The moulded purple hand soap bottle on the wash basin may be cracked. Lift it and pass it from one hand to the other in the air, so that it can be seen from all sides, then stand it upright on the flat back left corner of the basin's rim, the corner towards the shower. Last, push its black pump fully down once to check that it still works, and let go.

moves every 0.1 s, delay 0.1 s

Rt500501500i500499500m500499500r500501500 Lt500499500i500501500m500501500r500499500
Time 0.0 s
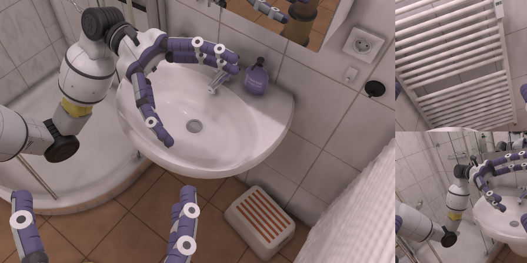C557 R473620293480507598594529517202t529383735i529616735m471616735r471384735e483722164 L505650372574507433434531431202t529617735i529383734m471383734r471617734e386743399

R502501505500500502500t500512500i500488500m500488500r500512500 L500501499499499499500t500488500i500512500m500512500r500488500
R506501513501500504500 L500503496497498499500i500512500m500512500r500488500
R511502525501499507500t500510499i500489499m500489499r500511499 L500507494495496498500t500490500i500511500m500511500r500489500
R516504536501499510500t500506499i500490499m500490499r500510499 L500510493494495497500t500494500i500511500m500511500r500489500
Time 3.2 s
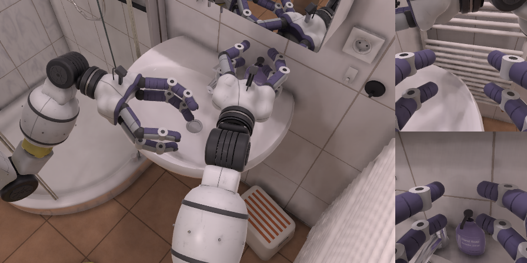C557 R546668422527514595596506472049t529463735i529537735m471537735r471463734e491694234 L494685377590521463462500408080t529553734i529448735m471448735r471552735e353757369

R510510507499500496500 Le502500497
R504504502499500498500 L500501501
hold
L500500500500500501500
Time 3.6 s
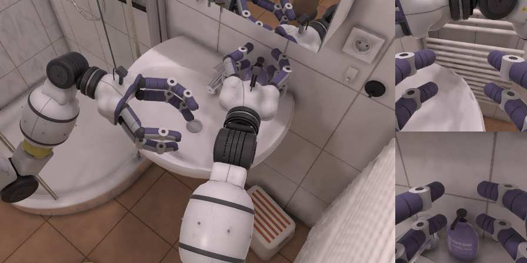C557 R550672425527513595596500473050t529462735i529537735m471537735r471463735e492689236 L494685377590522463463499407080t529553734i529448735m471448735r471552735e354757368

hold
hold
R500500501
R498503506499501500500
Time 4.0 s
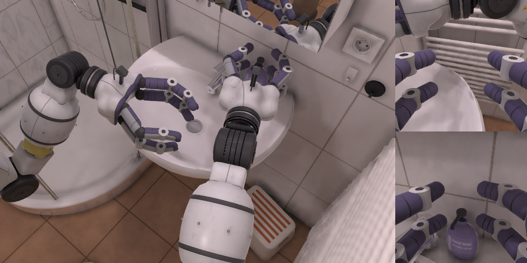C557 R550672425527513595596500472050t529462735i529537735m471537735r471463735e492689236 L494685377590522463463499407080t529553734i529448735m471448735r471552735e354757369

R498506511497501501500
R501511518497501501500
R506514521
R508514519499501500500
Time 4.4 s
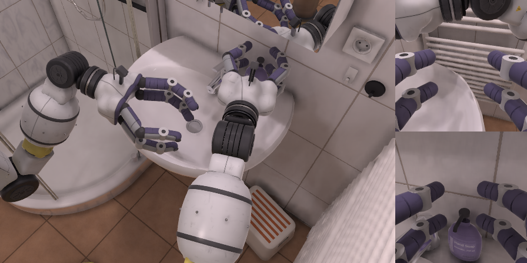C557 R549675430528516595596500472050t529462735i529537735m471537735r471463735e491687240 L494685377590522463463499407080t529553734i529448735m471448735r471552735e354757369

R508511515
R507509512
R506507509
R504504505
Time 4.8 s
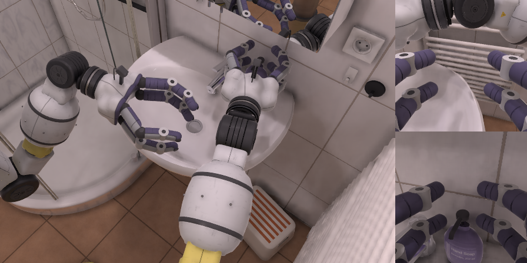C557 R553680437528517594596500471050t529462735i529537735m471537735r471463735e489681247 L494685377590523463463499407080t529553734i529448735m471448735r471552735e354757369

hold
hold
Rm500494501r500506501
Rm500493501r500507501
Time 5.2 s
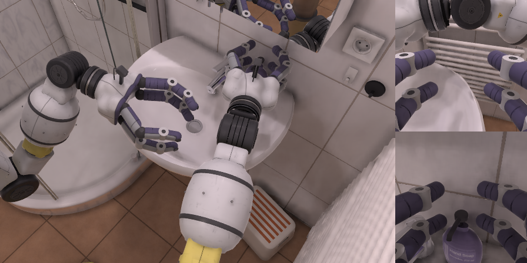C557 R554681438528517594596500471050t529462735i529537735m471537735r471463735e489680249 L494685377590522463463499407080t529553734i529448735m471448735r471552735e354757369

Rm500493501r500507501
Rm500491499r500509499
Rm500490499r500510499
Rm500490498r500510498
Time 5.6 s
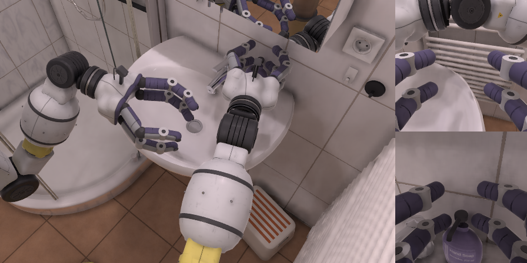C557 R554681438529517594596500471050t529462735i529537735m471528735r471473735e489680249 L494685377590522463463499407080t529553734i529448735m471448735r471552735e354757369

Rm500490498r500510498
Rm500490498r500510498
Rm500490498r500510498
hold
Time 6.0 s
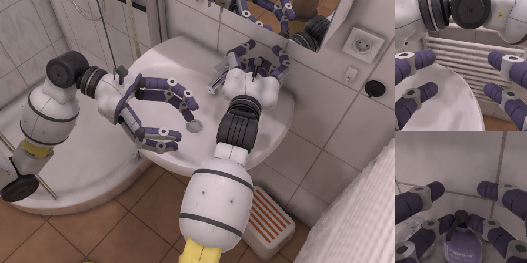C557 R553681438529517594596500471050t529462735i529537735m471520734r471480734e489680249 L494685377590522463463499407080t529553734i529448735m471448735r471552735e354757369

hold
R500501500
R500500500r500509497
R500496500
